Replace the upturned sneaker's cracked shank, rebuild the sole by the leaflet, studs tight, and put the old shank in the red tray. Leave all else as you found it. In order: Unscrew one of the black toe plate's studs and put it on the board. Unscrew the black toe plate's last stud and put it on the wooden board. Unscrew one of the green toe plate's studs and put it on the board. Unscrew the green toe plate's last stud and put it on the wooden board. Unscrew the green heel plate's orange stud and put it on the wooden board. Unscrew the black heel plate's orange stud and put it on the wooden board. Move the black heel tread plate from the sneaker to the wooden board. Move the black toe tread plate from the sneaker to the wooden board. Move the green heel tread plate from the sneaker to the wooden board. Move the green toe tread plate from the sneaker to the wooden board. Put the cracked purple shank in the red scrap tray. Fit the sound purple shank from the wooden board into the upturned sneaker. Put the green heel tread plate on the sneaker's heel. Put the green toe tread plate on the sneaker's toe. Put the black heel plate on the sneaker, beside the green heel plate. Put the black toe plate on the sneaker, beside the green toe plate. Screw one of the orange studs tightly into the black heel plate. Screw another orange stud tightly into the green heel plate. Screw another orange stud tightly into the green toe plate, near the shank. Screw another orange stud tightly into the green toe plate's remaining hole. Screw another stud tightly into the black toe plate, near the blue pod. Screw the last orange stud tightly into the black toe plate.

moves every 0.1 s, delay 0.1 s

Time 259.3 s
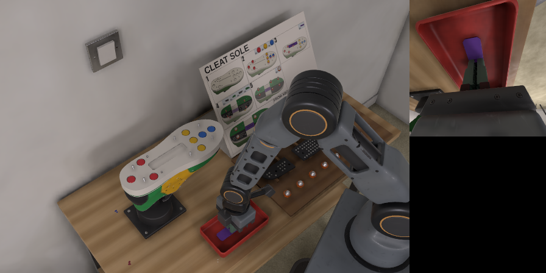C550 R516780398500600500562500422004e545650389

R501503500500500500500
hold
hold
R500500500
hold
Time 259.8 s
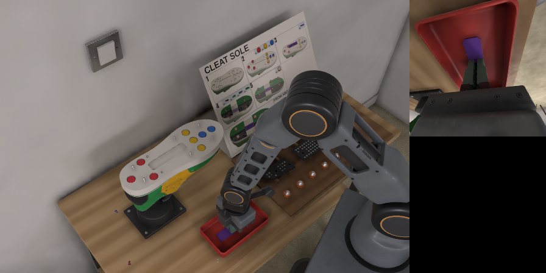C550 R516780398500600500562500422004e545650389

hold
hold
R500500500500500500514
hold
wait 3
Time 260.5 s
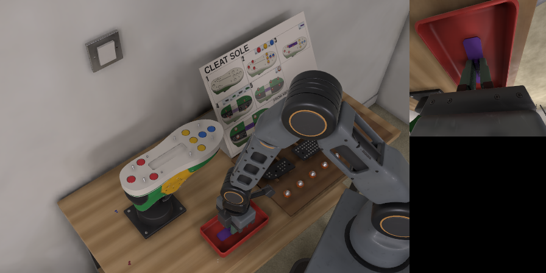C550 R516780398500600500562500422016e545650389

hold
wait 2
R501489501
R503479504
R513478517
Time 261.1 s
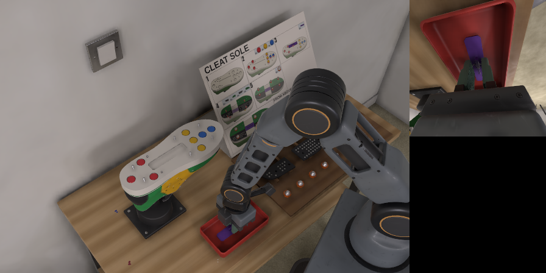C550 R517777399500600500562500422018e547649389

R523483533500499500500
R532491545
R537497552500499500500
R538499555
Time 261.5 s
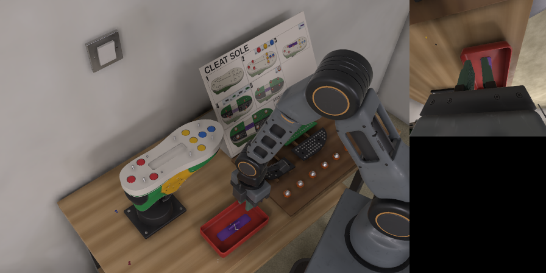C550 R528771414500600499563500422018e557643394

R538500555501499500500
R539500555501498499500
R539500556
R539500556501499499500
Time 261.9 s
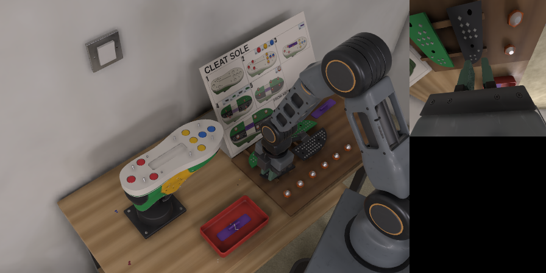C550 R545770438500600499565500424018e567643408

R539500555
R539499555501499500500
R539499555501498500500
R539500555
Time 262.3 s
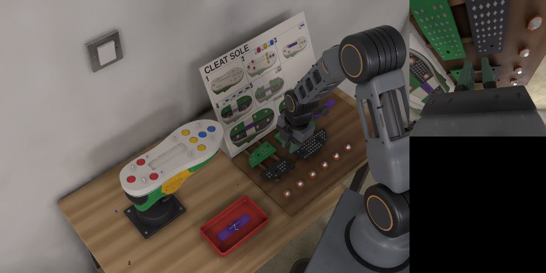C550 R563770462499600500566500425018e578647419

R539500555500499499500
R539500556500498499500
R538500556
R537500553501499499500
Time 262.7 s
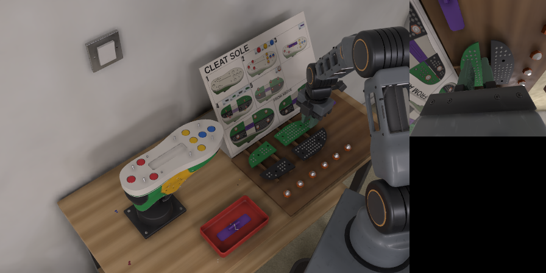C550 R580770486499600499567500426018e588654430

R535499550501499499500
R528499540
R519500527
R509501514
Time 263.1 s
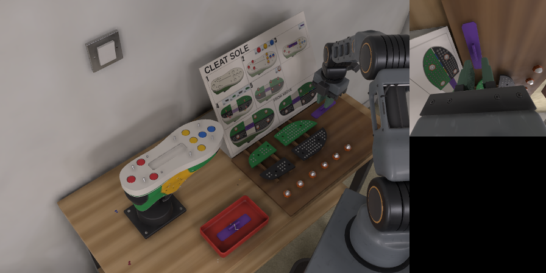C550 R594770505500600499568500427018e596665439

hold
hold
R499500500500499500500
hold
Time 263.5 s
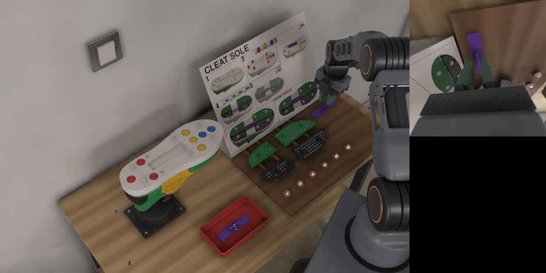C550 R595770507500600500568500427018e597668440

R500500500
R500501499
R499507499
R497514498500501500500
R497518498
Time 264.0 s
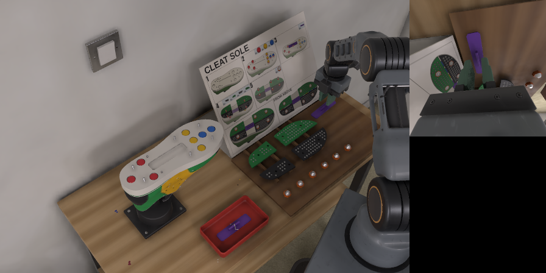C550 R595771507500600500569500428018e597668440

R499518499
R500514499
R500508500
R500503500
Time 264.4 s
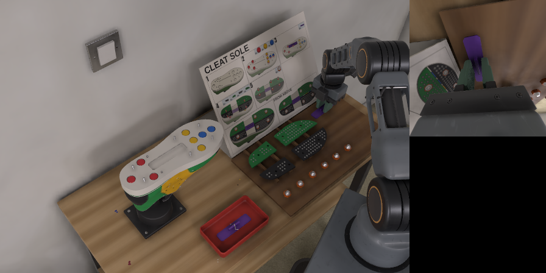C550 R594779507500600500568500427018e596673442

R500501500
hold
hold
R500501500500500500482
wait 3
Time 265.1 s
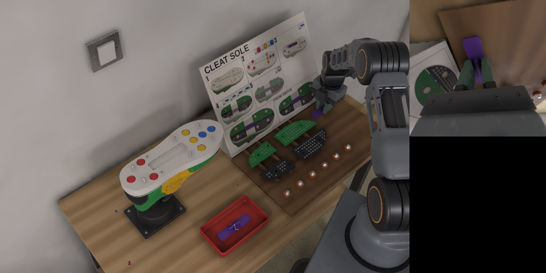C550 R594779507500600500568500427012e596673443

hold
hold
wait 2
R500489499
R498476498
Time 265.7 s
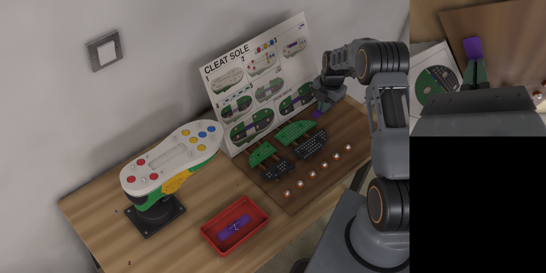C550 R594779507500600500568500427004e596673443

R490466493
R480461486
R470459478
R463458473499501500500
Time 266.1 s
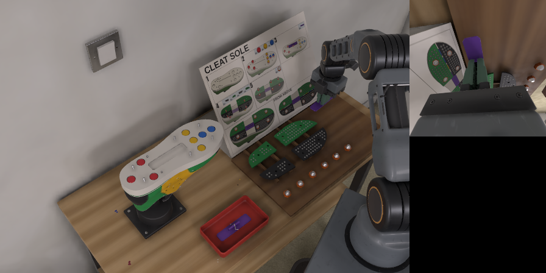C550 R590766504500600500568500427004e594663437

R460459471
R459459470498501500500
R459459470
R459460470
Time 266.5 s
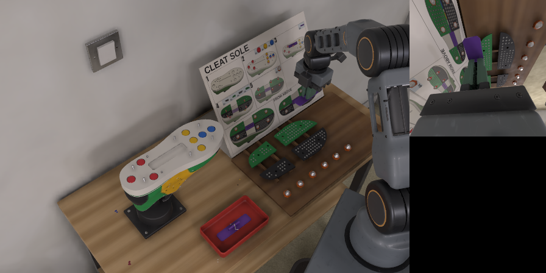C550 R573747491500600499567499426004e587648423

R458462469499501500500
R456464468498501500500
R453469467
R452475466499501500500
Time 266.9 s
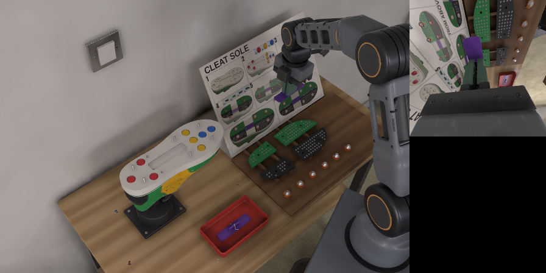C550 R554730478501600498566498425004e582639410

R450481464
R448485462498501500500
R447491462
R447496463499501501500
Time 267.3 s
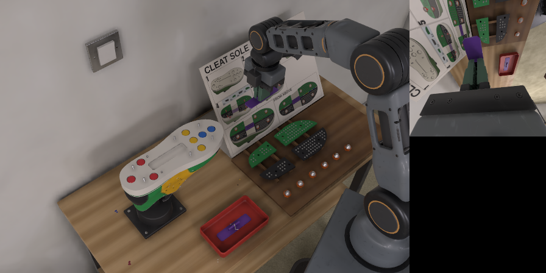C550 R532721462501600497565497424004e577636401

R447498462
R447499462499501500500
R447500462
R447501462499501500500
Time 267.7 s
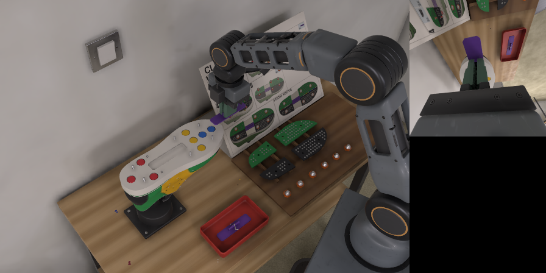C550 R509719446501600496564496424004e568638397

R446501462
R447501463498500501500
R451505465
R458511470499501500500
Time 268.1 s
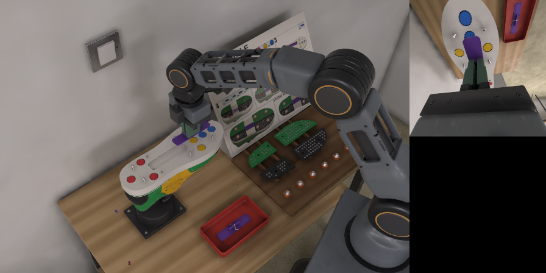C550 R485720429502600495564495423004e556643394

R474518482
R489522493
R498515499
hold
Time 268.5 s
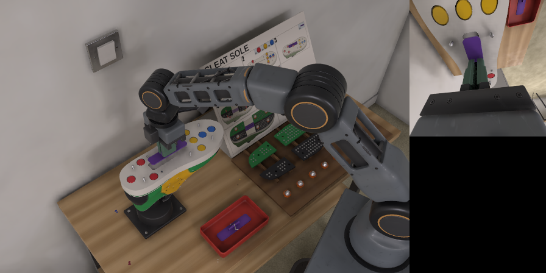C550 R473727421502600494563494423004e547650393

hold
hold
R500503500
R499506500
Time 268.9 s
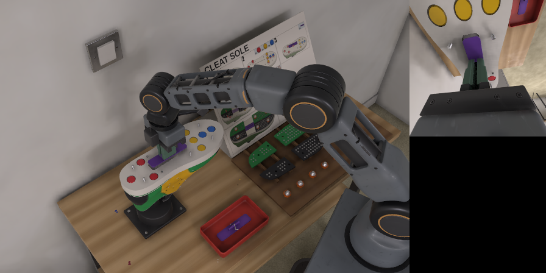C550 R473728421501600494563495423004e547650393

R499506500
R500504501
R501502502
R501502504
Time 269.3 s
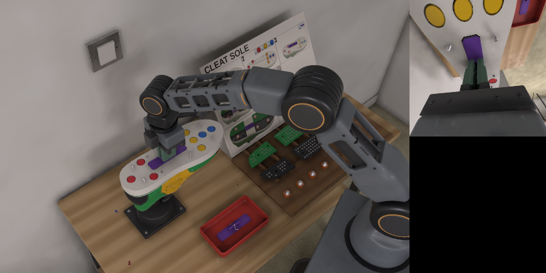C550 R473730421502600494563494423004e546651393

R500503504501500501500
R500502503503500501500
R500502503504500501500
R500503502504500501500
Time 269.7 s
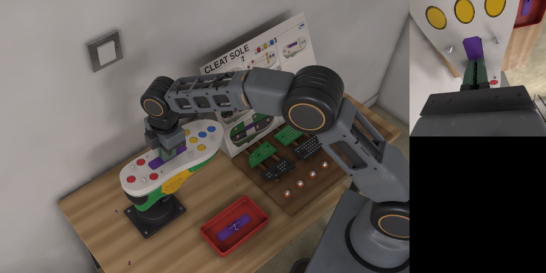C550 R473731421501600497563497423004e546651393

R500502501503500501500
R500502500
hold
R500502500
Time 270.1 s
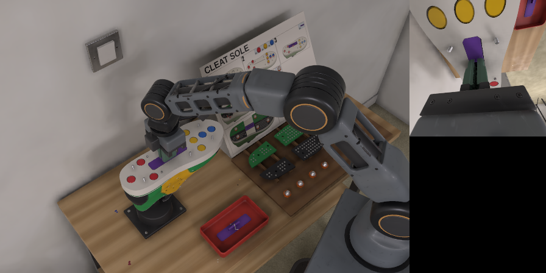C550 R473731421500600500563500422004e547650392

hold
hold
R500500500500500500500
hold
hold
hold
R500500500500500500512
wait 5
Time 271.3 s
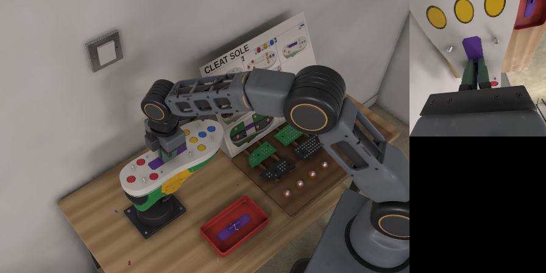C550 R473731421500600500563500422012e547650392

hold
hold
R500489500
R500478500
R501475501500500501503
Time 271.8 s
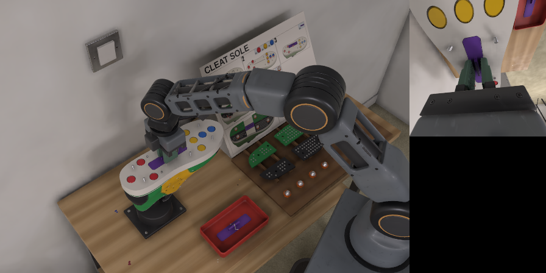C550 R473729421500600500563500422016e547650392

R505478503500500500506
R516485509
R529494516500500500507
R542498524
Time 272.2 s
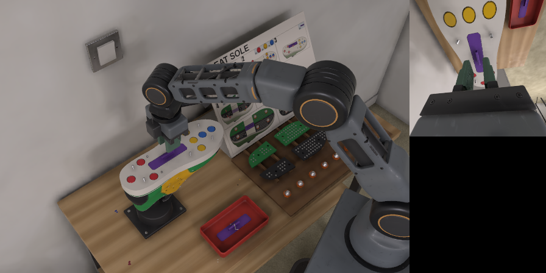C550 R476720423500600501563500422022e552646391

R550499530500500500504
R554500531
R556500531500500500504
R555501532
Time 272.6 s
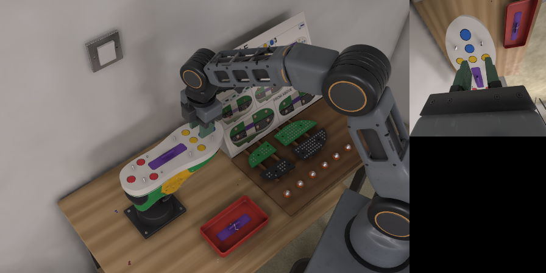C550 R498719435499600500563501422029e565638393

R555503532500500499506
R554511531
R551520529500499499507
R542534526
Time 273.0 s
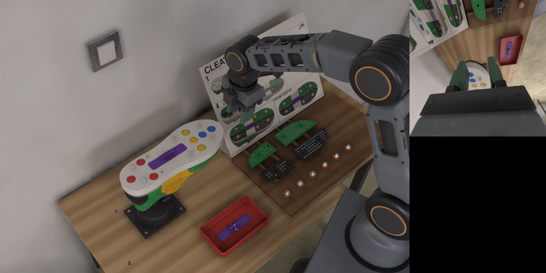C550 R522722449499600500563500422039e576634394

R532547521501500499505
R521557513
R511561507500500500504
R504562503
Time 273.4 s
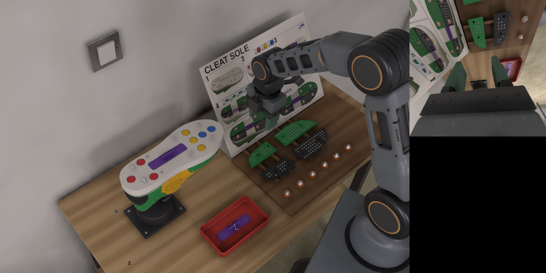C550 R537741457500600500564500423051e576637403

R501558501
R500545500
R499531500
R499516500
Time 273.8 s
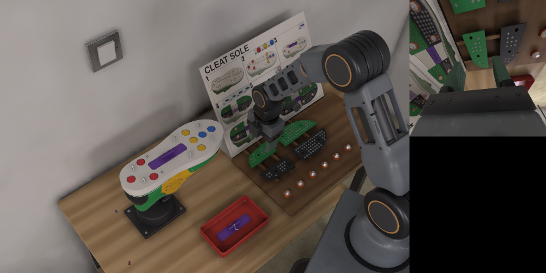C550 R539765458500600499564500423055e568648415

R499505500501500500503
R500500500
hold
hold
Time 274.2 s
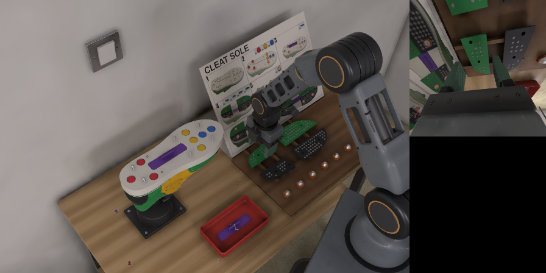C550 R538769458500600500564500423055e567650417

hold
hold
R500510500
R500519500
R500519500
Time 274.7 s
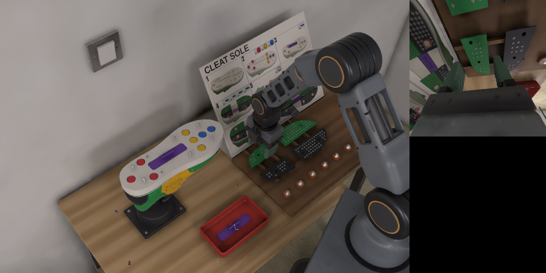C550 R539771458500600500564500423058e566651417

R500513500
R500507500
hold
hold
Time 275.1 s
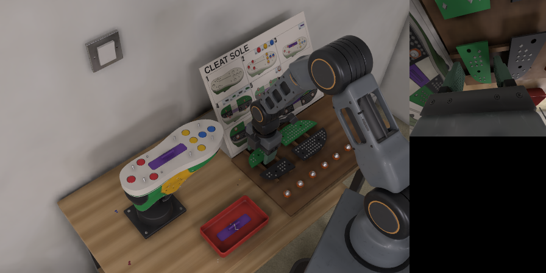C550 R539777458500600500564500423058e564655420

R500499500500500500483
hold
hold
hold
hold
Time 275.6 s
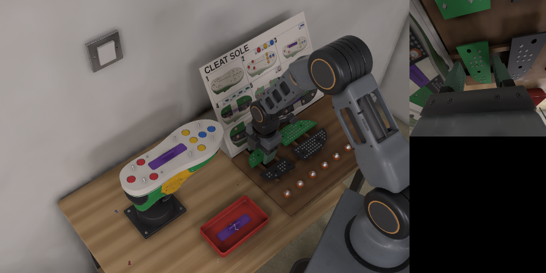C550 R539777458500600500564500423051e564655420

hold
hold
R500500500500500500492
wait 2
R500488500
R500475499
R503463494
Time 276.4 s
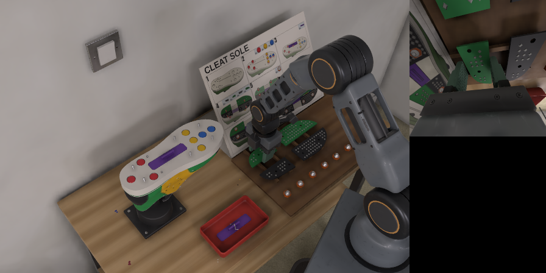C550 R538775458500600500564500423046e565653419

R506455489
R509447484
R511443479
R509441476
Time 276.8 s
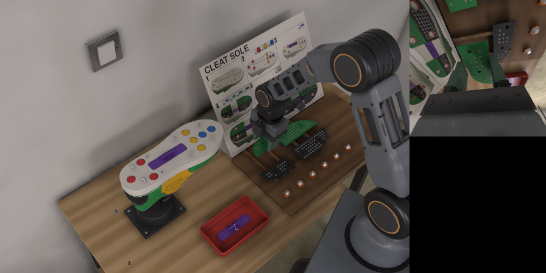C550 R541755454500600501564501423046e573641407

R503442475
R489447473
R473454472
R457467474
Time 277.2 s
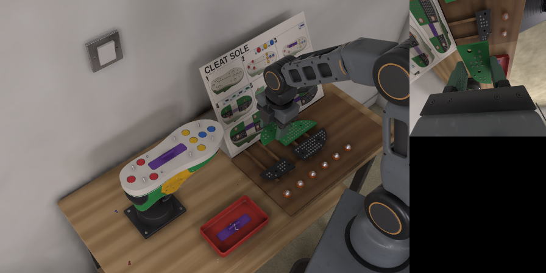C550 R541730443500600501564501423046e585630388

R446480476
R440491478
R438497480
R437500481499500501500
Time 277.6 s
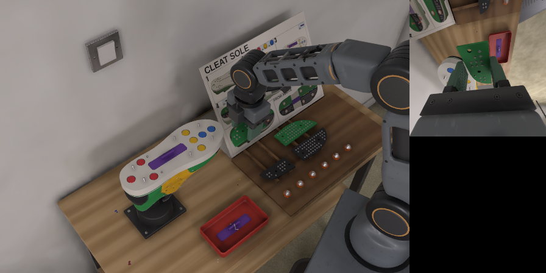C550 R519720432501600501564500423046e579631386

R436501482
R436500482
R436500481
R437501481
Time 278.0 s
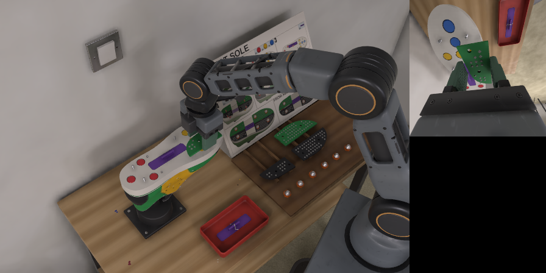C550 R491719424500600500564500423046e562638389

R437502482
R439504482
R445507484
R465515489
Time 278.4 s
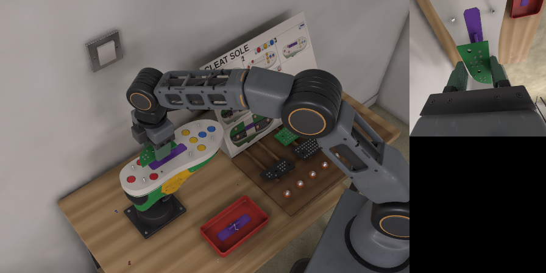C550 R464720417500600500564500423046e543653390

R485521495
R495514499
R498505500
hold
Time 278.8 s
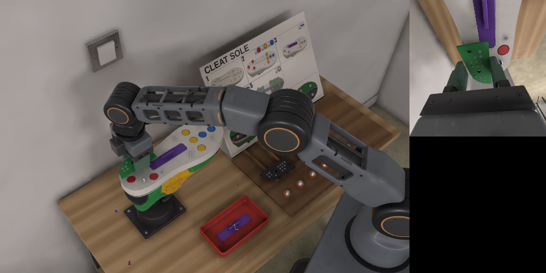C550 R454726414500600500564500423046e535663390

hold
hold
R500502500
R499503500
R499504500
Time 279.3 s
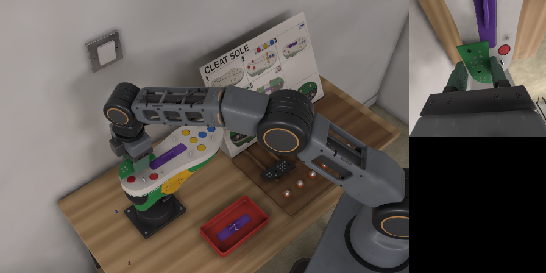C550 R454727414500600500564500423046e535663390

R500504500
R501505500
R500505500
R500505500
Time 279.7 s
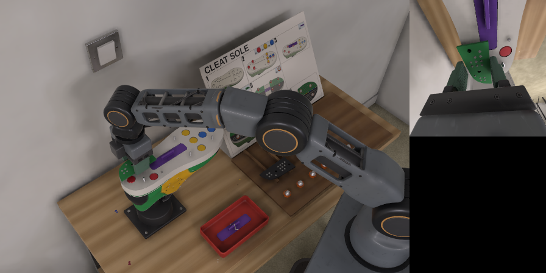C550 R454728414500600500564500423046e535664390

R500505500
R500504500
R500503500
hold
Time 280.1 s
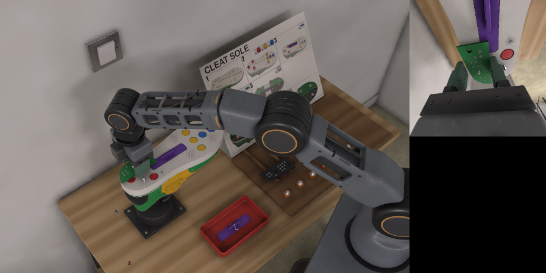C550 R454731414500600500564500423046e534664390

hold
R500500500500501500510
R500500500500501500508
hold
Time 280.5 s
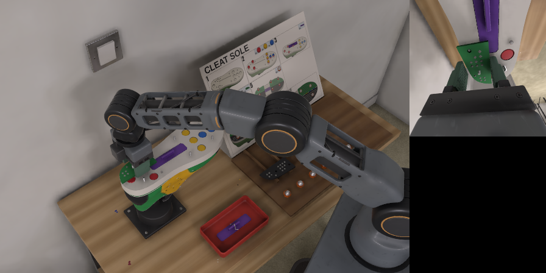C550 R454731414500600501563500422046e534664390

hold
hold
hold
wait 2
R500488500
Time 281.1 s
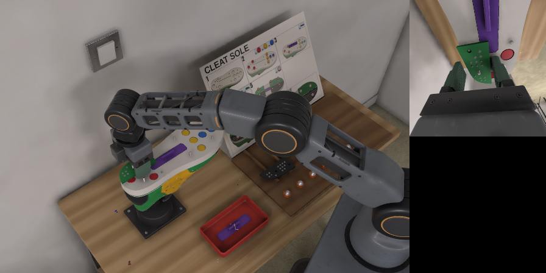C550 R454731414500600500563500422054e534664390

R502477501
R509474505
R519478512
R535487521
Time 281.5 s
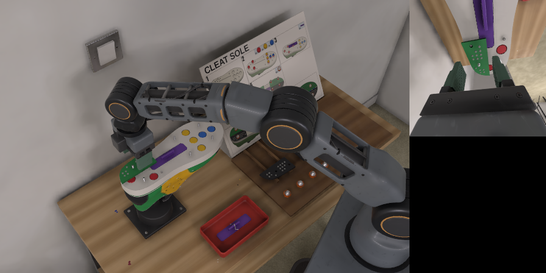C550 R457722415500600500563501422054e536661390

R548495529500500500503
R554499533
R554500533
R554500533
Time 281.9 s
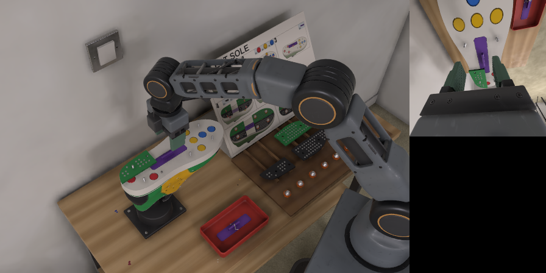C550 R478720428499600500563501422054e550647393

R554500533500500499504
R555500533
R554500533
R554500534
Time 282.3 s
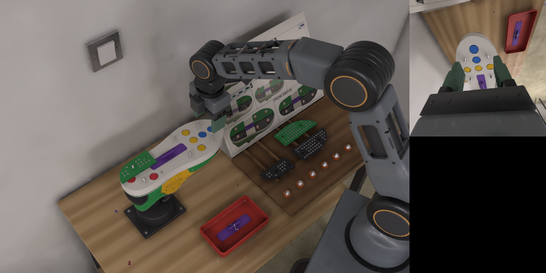C550 R502719442499600500563500422058e565639395

R555500534
R555500534500500499503
R554500533
R554501534
